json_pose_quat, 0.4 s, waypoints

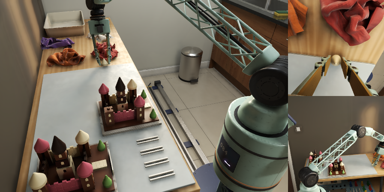R 543 -760 821, 0 34 -94, -100 1 0, 43. Base. Camera 646 481 1454, -23 -77 -60, -96 28 0
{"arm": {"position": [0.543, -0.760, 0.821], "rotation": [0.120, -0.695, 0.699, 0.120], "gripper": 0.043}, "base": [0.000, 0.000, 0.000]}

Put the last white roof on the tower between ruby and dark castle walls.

{"arm": {"position": [0.556, -0.631, 0.880], "rotation": [0.097, -0.697, 0.703, 0.097], "gripper": 0.041}}
